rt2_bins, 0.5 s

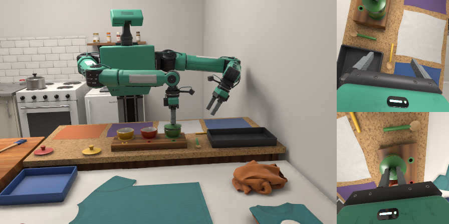R 570 197 109, 1 -1 -100, 100 -10 1, 21. L 492 407 130, -4 -50 -86, -100 10 -1, 110. Base. Camera 1919 -21 503, -96 14 -25, 15 99 -3

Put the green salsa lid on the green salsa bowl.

0 128 128 121 128 128 128 218 128 128 128 128 128 128 0 128 128 128
